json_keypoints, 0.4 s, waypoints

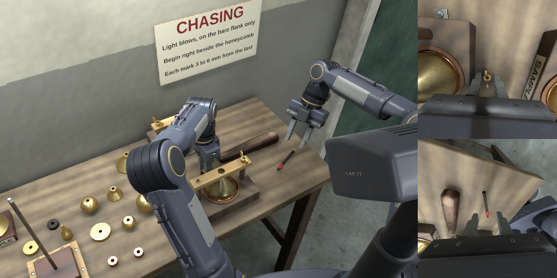R 504 -98 76, -28 30 -91, -73 -68 0, 40. L 472 188 21, -9 -4 -99, 92 38 -10, 25. Base. Camera -223 281 869, 69 -10 -72, -14 -99 1
{"right": {"points": [536.6, -133.8, 185.6, 525.4, -77.4, 76.1, 481.6, -118.1, 76.0]}, "left": {"points": [483.8, 192.0, 140.3, 493.4, 196.3, 18.7, 451.6, 179.2, 23.2]}, "base": [0.0, 0.0, 0.000]}

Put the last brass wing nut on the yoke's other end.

{"right": {"points": [536.6, -133.8, 185.6, 525.4, -77.5, 76.1, 481.6, -118.1, 75.9]}, "left": {"points": [482.5, 191.1, 136.4, 481.4, 191.2, 16.0, 462.6, 183.5, 17.9]}, "base": [0.0, -0.1, 0.000]}
